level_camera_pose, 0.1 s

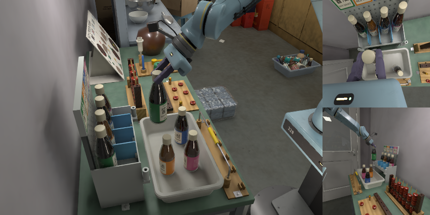R -21 352 611, -71 68 -18, -24 0 97, 27. Base. Camera 726, -1 61 79, 100 2 0
R495588403429568482476500597027 B500500500

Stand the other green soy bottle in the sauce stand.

R492588395432567471461501592019
